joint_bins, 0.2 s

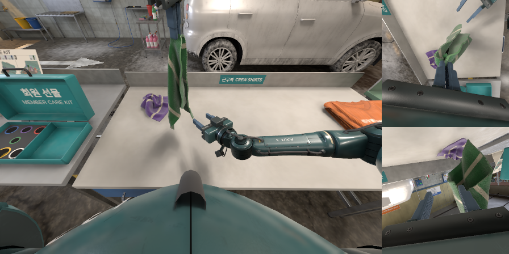R joints 69 44 -105 118 -25 -47 -78, 505 -47 1002, 83 51 -24, -53 85 1, 55. L joints 131 10 -109 64 -62 89 111, 541 42 1298, 28 0 -96, -83 50 -24, 4. Torso joints 466. Base. Head 0 48. Camera 108 0 1392, 67 0 -74, 0 -100 0

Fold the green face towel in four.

123 115 130 130 134 100 123 129 128 128 128 128 128 128 128 0 128 128 128 128 128 128
